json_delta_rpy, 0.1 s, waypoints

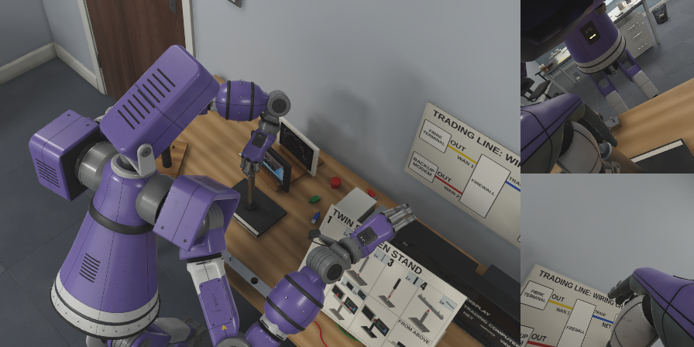R 354 -555 1147, 79 -22 -57, 47 -40 79, 96, tips 15 -12 123, 21 106 124, 4 106 125, -12 107 122. L 432 -104 984, 0 -1 -100, 100 -2 0, 16, tips 15 -31 124, 24 -62 126, 6 -62 125, -10 -41 61. Base. Camera -533 -695 2320, 55 32 -77, 54 -84 3

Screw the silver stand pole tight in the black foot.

{"right": {"position": {"x": -0.7, "y": -0.2, "z": 0.3}, "rotation": {"roll": -0.3, "pitch": -0.1, "yaw": 0.3}, "thumb": {"thumb_x": -0.1, "thumb_y": 0.1, "thumb_z": 0.0}, "index": {"index_x": 0.0, "index_y": -0.1, "index_z": 0.0}, "middle": {"middle_x": -0.1, "middle_y": -0.1, "middle_z": 0.0}, "ring": {"ring_x": -0.1, "ring_y": -0.1, "ring_z": 0.0}}, "left": {"position": {"x": 0.3, "y": -0.4, "z": -0.8}, "rotation": {"roll": 0.3, "pitch": -0.3, "yaw": 0.8}, "grip": 0.16, "thumb": {"thumb_x": 0.3, "thumb_y": 0.4, "thumb_z": 0.1}, "index": {"index_x": -0.1, "index_y": -0.2, "index_z": -0.8}, "middle": {"middle_x": 0.4, "middle_y": -0.7, "middle_z": 0.2}, "ring": {"ring_x": 0.0, "ring_y": -0.6, "ring_z": -0.5}}, "base": {"forward": 0.4, "left": -0.4, "turn_left": 0.0}}
